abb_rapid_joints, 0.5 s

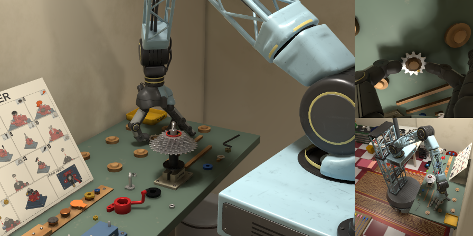R joints 2 50 -24 96 28 39 71, 729 -229 15, 0 -1 -100, -36 -93 1, 45, tips 0 -35 158, 30 113 166, 0 32 160, -30 114 166. Torso joints 510. Camera -206 791 618, 60 -72 -36, -77 -64 0
MoveAbsJ [2.1,50.2,-23.5,96.1,28.1,39.5,71.1], vmax, fine, tool0;
g_MoveTo 44.6;
Set_thumb [0.0,-35.4,158.0];
Set_index [30.3,112.9,166.1];
Set_middle [0.0,32.5,160.2];
Set_ring [-30.3,114.3,165.9];
Set_torso [510.0];

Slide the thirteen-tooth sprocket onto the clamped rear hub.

MoveAbsJ [1.3,48.1,-24.6,96.1,27.1,41.6,71.8], vmax, fine, tool0;
g_MoveTo 29.7;
Set_thumb [0.0,-32.8,157.0];
Set_index [30.3,111.5,167.0];
Set_middle [0.0,28.8,159.3];
Set_ring [-30.3,117.3,163.5];
